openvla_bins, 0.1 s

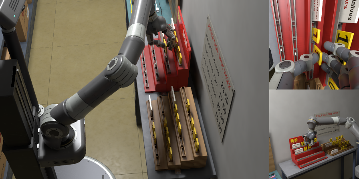R 137 -217 1937, 35 62 70, 93 -29 -21, 2, tips 0 -1 171, 30 31 178, 0 24 180, -30 31 178. Camera 1448, -2 -68 -73

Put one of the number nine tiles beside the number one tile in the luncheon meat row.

128 129 129 128 128 128 0 128 128 128 128 128 128 128 128 128 128 128 128
